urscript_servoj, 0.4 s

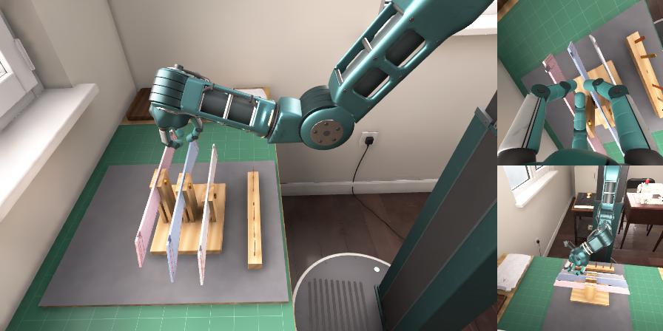R joints -2 25 84 -50 -78 -131, 569 -112 208, 6 -33 -94, -58 75 -30, 13, tips 0 -15 153, 13 8 153, -13 7 152. Torso joints 756. Base. Camera 327 457 649, 10 -73 -68, -99 -11 -4
servoj([-0.0385, 0.4351, 1.4654, -0.8729, -1.3697, -2.2882])
rq_move(232)
set_thumb([0.000, -0.015, 0.153])
set_index([0.013, 0.008, 0.153])
set_middle([-0.013, 0.007, 0.152])
set_torso([0.756])
set_base([0.000, 0.000, 0.0000])

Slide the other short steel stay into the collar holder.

servoj([-0.1210, 0.2034, 1.8205, -0.7785, -1.5185, -2.2769])
rq_move(230)
set_index([0.014, 0.008, 0.153])
set_middle([-0.014, 0.008, 0.152])
set_base([0.000, 0.000, 0.0001])
